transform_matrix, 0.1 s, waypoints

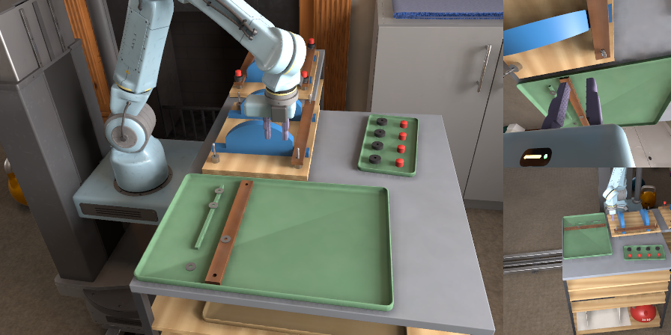R 485 -105 117, -1 7 -100, 100 1 -1, 27. Base. Camera 638 -971 654, -21 79 -58, 98 21 -6
matrix: -0.014 1.000 -0.011 0.485 0.997 0.014 0.074 -0.105 0.074 -0.010 -0.997 0.117; gripper: 0.027
base: 0.000 0.000 0.000

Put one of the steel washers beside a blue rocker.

matrix: -0.013 1.000 -0.013 0.472 0.998 0.014 0.054 -0.156 0.055 -0.013 -0.998 0.109
